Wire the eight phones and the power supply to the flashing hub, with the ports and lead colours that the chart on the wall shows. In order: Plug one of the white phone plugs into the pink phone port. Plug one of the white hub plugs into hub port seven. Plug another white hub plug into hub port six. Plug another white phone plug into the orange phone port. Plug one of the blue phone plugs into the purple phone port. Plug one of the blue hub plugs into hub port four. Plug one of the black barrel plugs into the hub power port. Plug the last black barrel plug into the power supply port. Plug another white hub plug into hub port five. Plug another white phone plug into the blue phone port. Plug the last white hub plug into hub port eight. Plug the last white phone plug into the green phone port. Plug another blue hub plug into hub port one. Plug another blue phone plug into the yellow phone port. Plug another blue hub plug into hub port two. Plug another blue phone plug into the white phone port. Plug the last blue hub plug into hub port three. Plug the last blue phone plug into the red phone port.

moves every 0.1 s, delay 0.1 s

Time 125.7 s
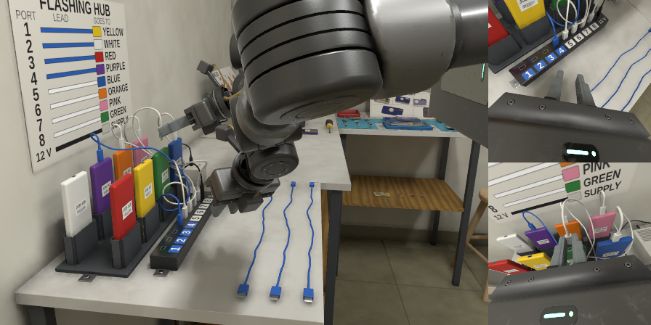C516 R453549477411542514515500599011e523497528 L488578434466572561588502547025e511502334

L502499486496507497500
L501500493498504498500
hold
hold
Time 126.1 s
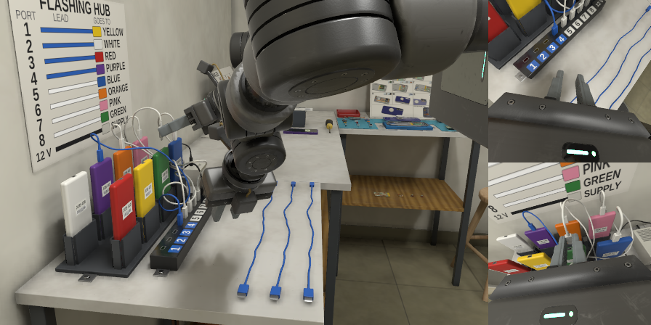C516 R453549477411543514515500599011e523497528 L489577428476576560593500537025e512498330

hold
hold
hold
R499503498
R498505496500500501500
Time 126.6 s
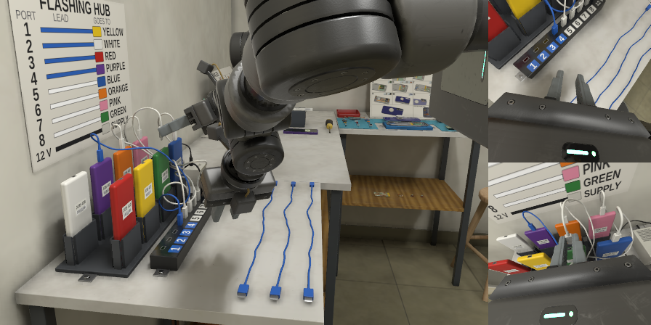C516 R453549477411543514515500599011e523497528 L489577428477577560593499537025e512497330

R498508495
R499509495500500501500
R500509497
R500508499
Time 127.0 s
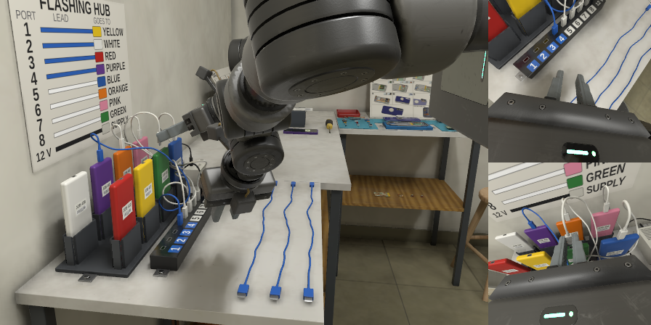C516 R452552476410542514515500599011e523498526 L489577428477577560593499537025e512497330

R500508500e499499498
R500508500
R500509499
R500510500
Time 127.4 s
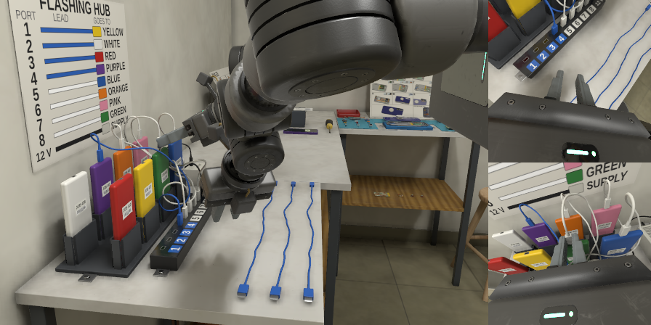C516 R452554476410541514515500599011e522498525 L489577428477577560593499537025e512498330

R500513500
R500514500
R500513500
hold
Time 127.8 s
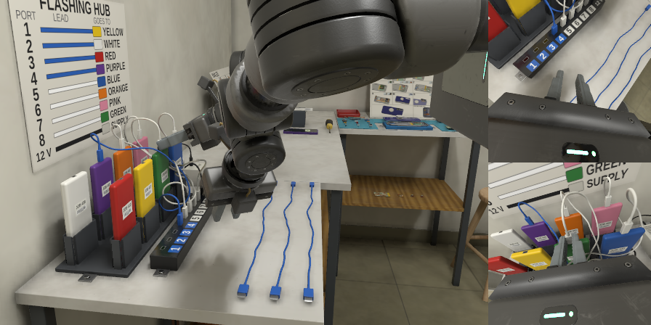C516 R452556475409539514516500599011e522499525 L489577428477576560593500537025e512498330

R500507500
R500504500
hold
hold
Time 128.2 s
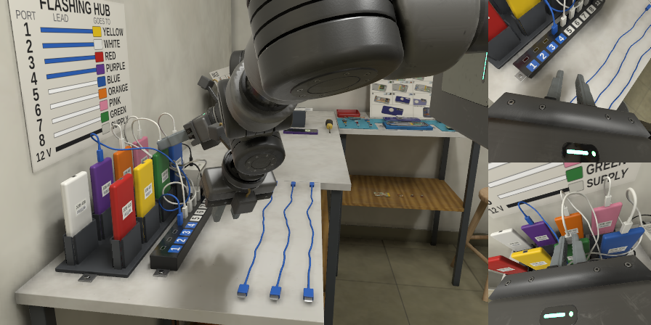C516 R452556475409540514515500599011e522499525 L489577428477577560593499537025e512498330

hold
R500501500
R500499500
hold
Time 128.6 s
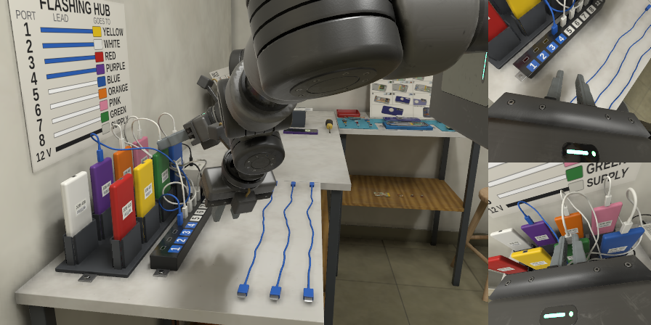C516 R452556475410541514515500599011e522499525 L489577428477577560593499537025e512498330

hold
R500499500
hold
hold
R500499500500500500510
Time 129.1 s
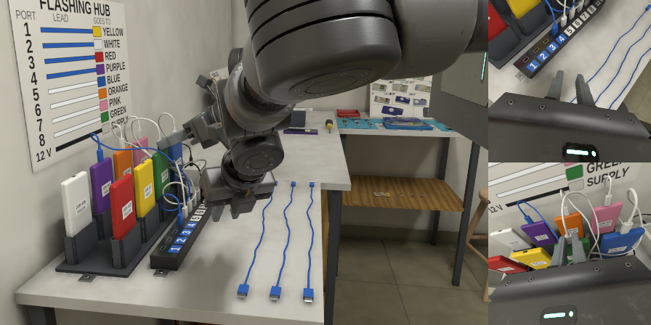C516 R452556475410542514515500599011e522499525 L489577428477577560593499537025e512498330

R501500500500500500508
hold
hold
hold
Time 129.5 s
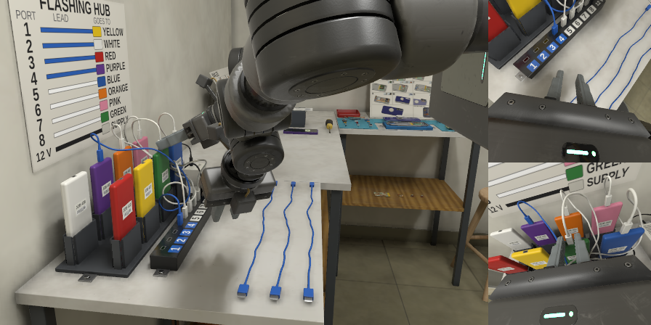C516 R452556476410542514515500599019e522499525 L489577428477577560593499537025e512498330

hold
R500500500
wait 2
R504498499
R508496499
R515493498 L501500499498501500500
R520491499501498499500e500501498 L502501497495502500500
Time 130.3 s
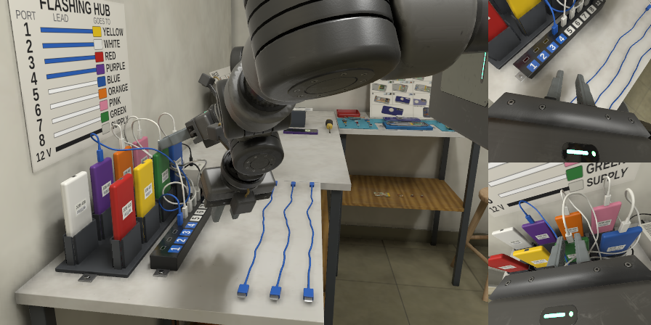C516 R454555475410542514515500599019e522500525 L489577428477577560593499537025e512498330

R524491501501495497500e501489504 L503503494492503499500
R524494506502492495500e505482517 L504505492489505499500
R522501512503489492500 L505507489485506498500
R520506515504486490500 L506507487482508498500
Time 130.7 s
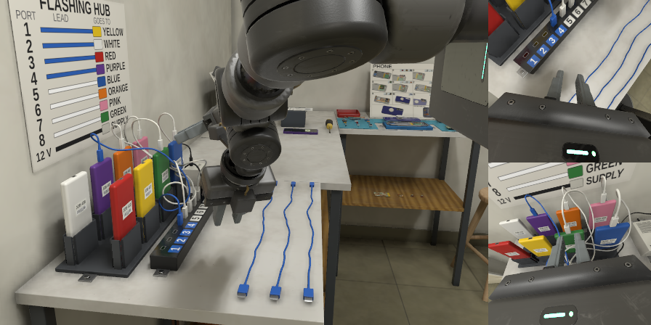C516 R463552476411546508507498600019e523498528 L490579426481583552595502532025e511494333

R519509518504483489500 L506507486481508498500
R519509517504482488500 L506507485480508498500e493476532
R519508517504481488500 L506507484480507498500
R519508516503481488500 L505506484481508498497
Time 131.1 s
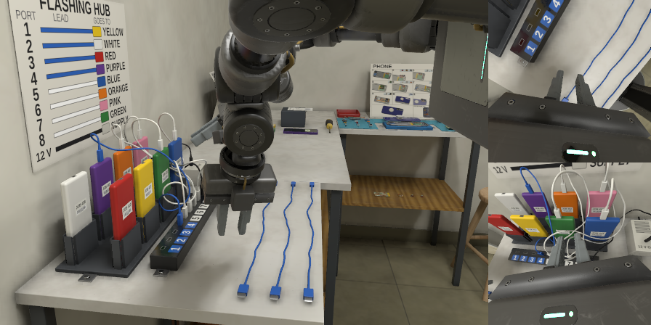C516 R470555483419558493486492599019e532494547 L492582420487594531598506521025e508486343

R519509518503481488500 L505506484481508498500
R519509518503481488500 L505506484481508498500
R520510518504481488500 L506506484480508498500
R520509518504482489500e521494522 L506505484481508498500
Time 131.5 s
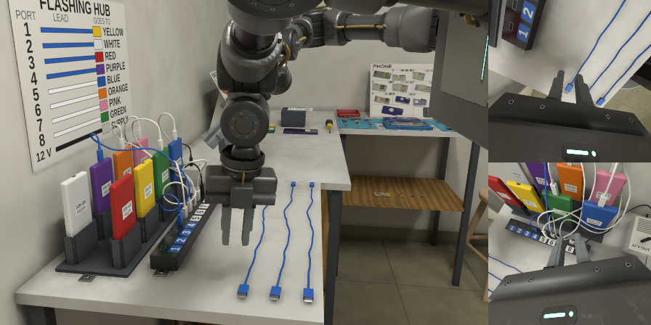C516 R477559489433571478461492592019e543494561 L494584414492599508599507509022e506481356

R520509519504482488500e518492517 L505505484481508498500
R520509519504482488500e516492514 L505505484481508498500
R521511520504482488500e513495511 L505505484480508498500
R520509519505483488500e509493507 L504503485481507498500
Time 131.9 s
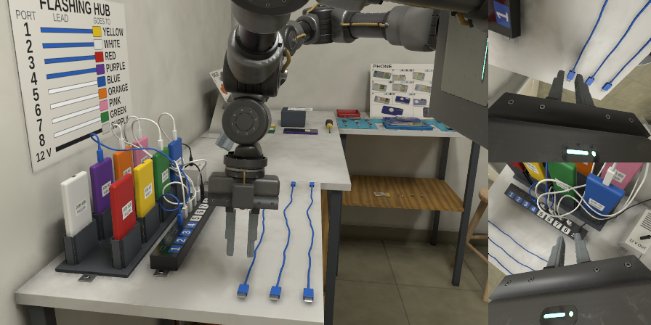C516 R485563496451581468439494579019e551492569 L496586408494598484600505496022e506479371

R520511520507484489500e505492504 L504503486483507498500
R521512520509485489500 L504503488485506499500
R520513521512487490500 L502501491489505499500
R520516521515488490500 L502502494493503499500
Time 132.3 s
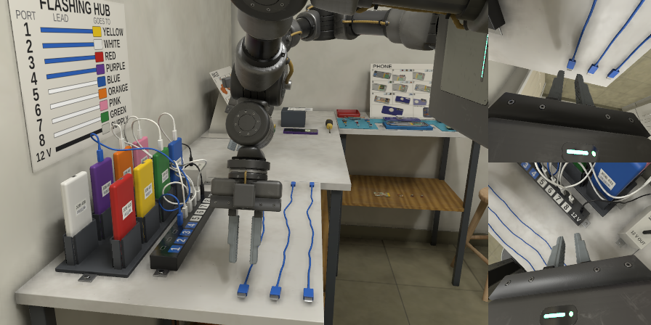C516 R493567504470590468423498564019e554489571 L498587403494593463599501487022e507480384

R520517521517489491500 L500500496496501500500
R519516520518490492500
R520515521518490492500
R520515522518490492500 L501500500
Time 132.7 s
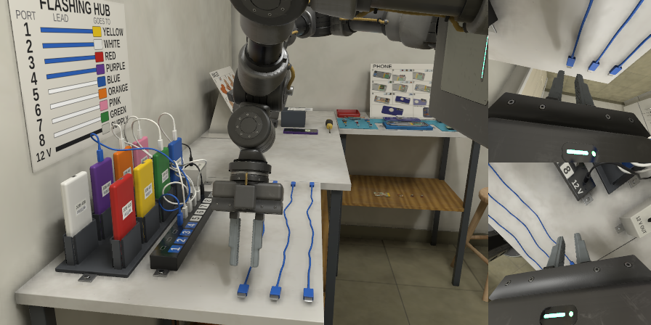C516 R500573512484598485414494551019e549486567 L498587402494591459599500485022e508481388

R519515522518490492500
R519515523518490491500
R519515522517490491500
R519514522517489491500e482493478
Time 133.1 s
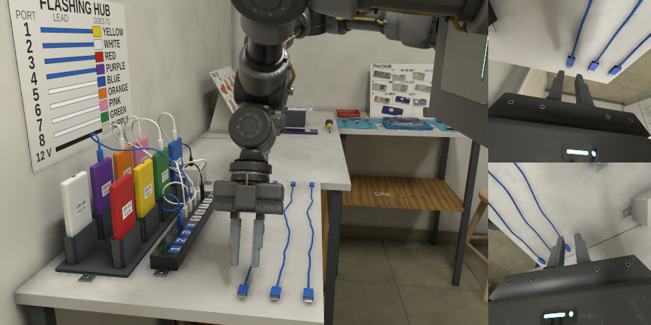C516 R508579521496600507408494538019e544485561 L498587402494591459599500485022e507481388

R519514522518489492500e480491474 L500500500
R518513522518490492500e480494473
R517512520516491493500
R514510517513492494500
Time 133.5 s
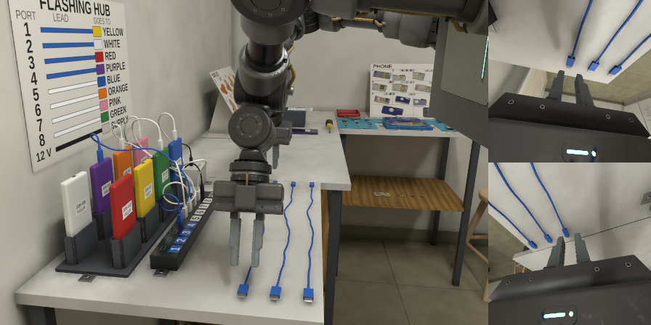C516 R515585530504595530403497523019e537483552 L498587402494591459599500485022e508481388

R510507512510494495500
R507505508507496496500e491501487
R503502504e495498492
Re498497496
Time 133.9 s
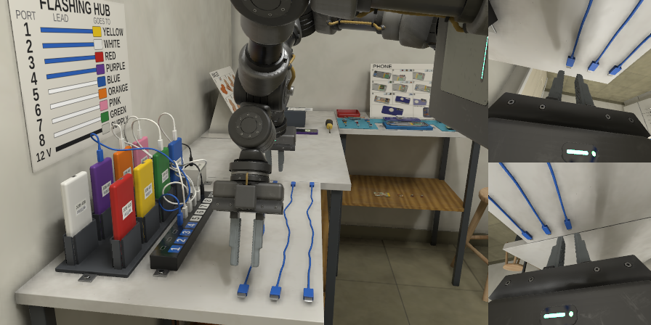C516 R518587534507591541401500516019e532485546 L498587402494591459599500485022e508481388

hold
hold
hold
R501503500 L500503500
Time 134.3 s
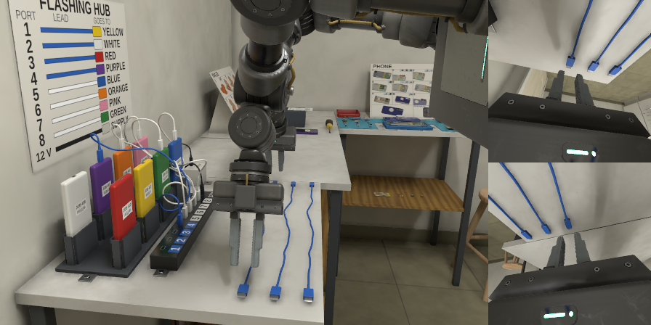C516 R518587534507591542401500516019e532484545 L498587402494591459599500485022e508481388

R501508500 L499507500500501500500
R500514500 L499514500
R499518500500499501500 L499518500
R499519500 L499519499
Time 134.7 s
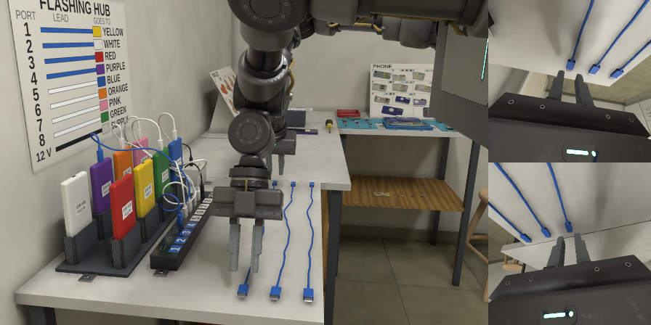C516 R518591535507591542401500516019e531486545 L498591402494591458599500484022e507483389

R500517500 L499517500
R500512500 L500513500
R501508500 L500508500
R500504500 L500504499
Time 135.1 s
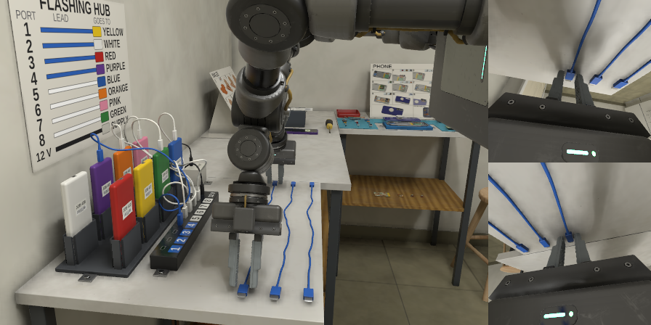C516 R518597535506591542401500515019e531491544 L498597402494591459599500484022e507489390

hold
hold
R500500500500500500481 L500499500500500500478
hold
hold
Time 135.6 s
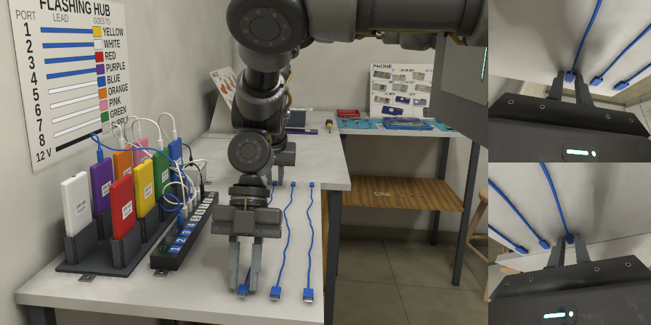C516 R518598535506591542401500515019e531492544 L497598401493591459599500484022e507490390

hold
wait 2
R500497500 L501497500
R500494499 L501494500501500500500
R500489497497501501500 L500489502503500500500
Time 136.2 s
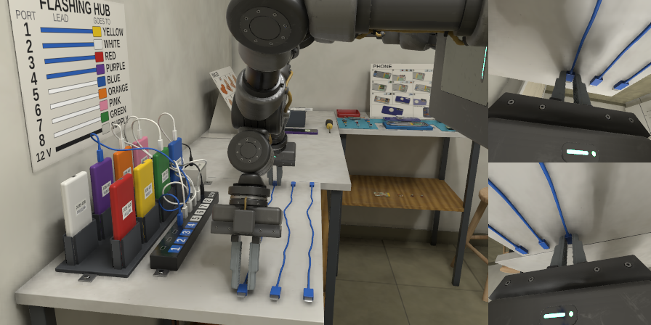C516 R518598535506591542401500515011e531492544 L498597402493591459599500484015e507489390

R500485495494502501500 L500486504507499499500
R498481492489503502500 L501482508511497498500
R497478488485503503500 L501480510515496498500
R494477486482505504500 L499480511518494499500
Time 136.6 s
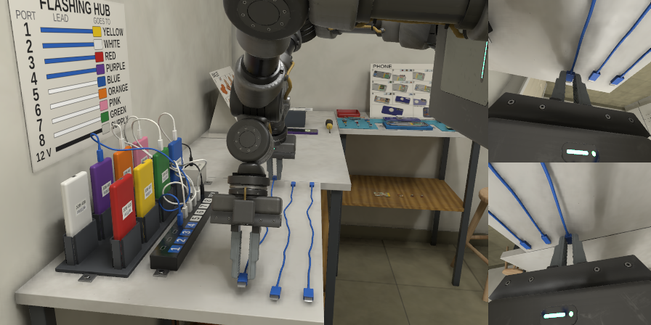C516 R518593533506594535401500517011e534487548 L498592403495594466599500486015e506484384

R491476484481507505500 L497483510519493500500
R487476483481509506500 L495486508519491501500
R484475482482510507500 L493489506519489502500e501495453
R483475481483510507500 L491490505519488502500e503498454
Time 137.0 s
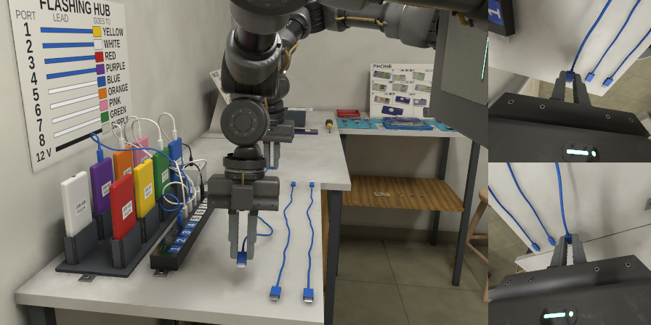C516 R515583527501599511403498525011e544482560 L497586407497599488600503495015e506479367

R482474481483511507500 L490491504518487503500
R481474481483511507500 L490492503518487503500
R481473482483511508500 L490491503518487503500
R480473482483511508500e520498516 L490491503518488503500
